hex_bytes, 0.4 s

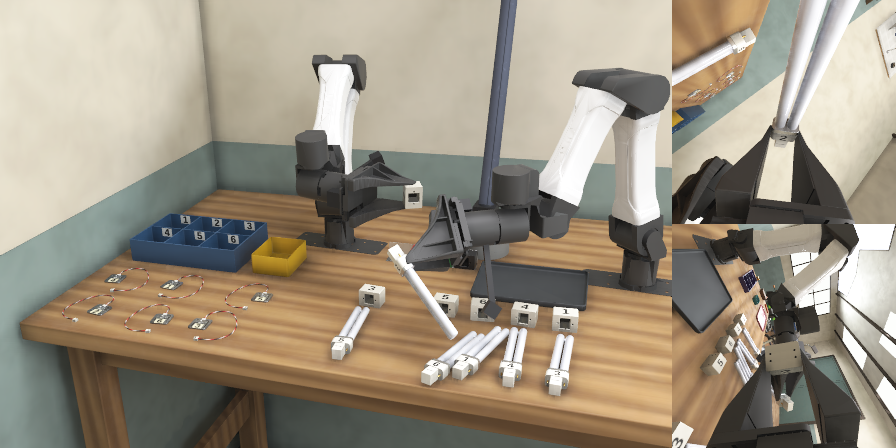R 113 431 1249, 84 4 -54, 2 -100 -5, 39. L 99 479 1057, -98 1 -18, 12 -70 -70, 31. Camera 623, -1 36 93, 100 4 0

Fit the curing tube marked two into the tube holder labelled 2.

80F8337F07A183081D9B76E77BF78692959BA38B8D
